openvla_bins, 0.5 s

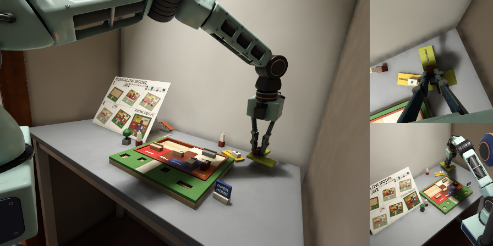R 270 87 617, 5 91 41, 74 24 -63, 17. Base. Camera 283, 10 -96 -24

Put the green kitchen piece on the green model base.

72 100 138 121 194 144 0 128 128 128
